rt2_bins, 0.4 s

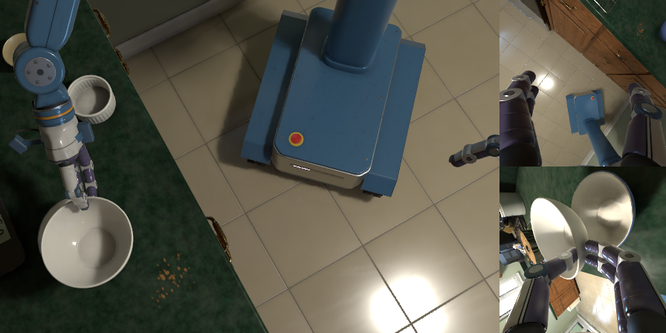R 712 -396 147, 62 32 -71, -64 -32 -70, 4, tips 0 -11 144, 12 11 146, -12 11 146. L 570 212 341, 34 -24 -91, -18 -97 19, 126, tips 0 75 145, 12 -74 147, -12 -74 147. Camera 850 -65 1068, -28 -8 -96, -27 96 0

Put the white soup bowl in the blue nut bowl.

0 115 99 130 125 132 124 255 128 128 128 128 128 128 128 128 128 128 128 128 128 128 128 0 128 128 128 128 128 128 128 128 128
